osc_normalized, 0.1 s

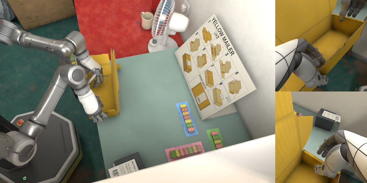R 500 -135 862, 29 8 -95, 1 -100 -8, 31, tips 15 27 134, 25 74 135, 7 74 135, -11 75 131. L 474 54 803, -30 -20 -93, -83 54 15, 35, tips 14 -22 134, 25 -75 136, 6 -73 133, -11 -67 129. Base. Camera 499 -553 1823, 17 43 -89, 96 -29 4

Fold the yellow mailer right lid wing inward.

[-0.005, -0.026, 0.042, -0.044, 0.014, 0.102, 0.39, 0.000, 0.000, 0.000, 0.000, 0.000, 0.000, 0.000, 0.000, 0.000, 0.000, 0.000, 0.000, 0.000, 0.000, 0.000, 0.000, 0.000, 0.000, 0.31, 0.000, 0.000, 0.000, 0.000, 0.000, 0.000, 0.000, 0.000, 0.000, 0.000, 0.000, 0.000, 0.000, 0.000, 0.000]
